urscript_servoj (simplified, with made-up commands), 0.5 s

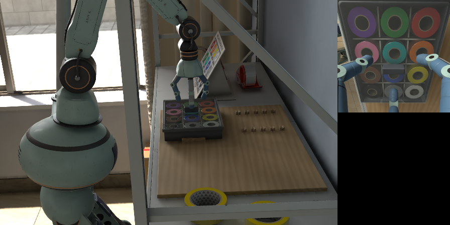R joints 4 5 127 0 40 36, 347 -28 104, 0 -1 -100, 76 -65 1, 83, tips 0 -48 146, 46 26 146, -42 24 146. Torso joints 281. Base. Camera -1 -1599 736, 15 91 -39, 98 -19 -5
servoj([0.0718, 0.0911, 2.2150, 0.0003, 0.7035, 0.6315])
rq_move(106)
set_thumb([0.000, -0.048, 0.146])
set_index([0.046, 0.026, 0.146])
set_middle([-0.042, 0.024, 0.146])
set_torso([0.281])
set_base([0.000, 0.000, 0.0000])

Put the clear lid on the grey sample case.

servoj([0.0797, -0.0626, 2.0839, 0.0113, 0.9891, 0.6174])
rq_move(111)
set_thumb([0.000, -0.049, 0.146])
set_index([0.042, 0.024, 0.146])
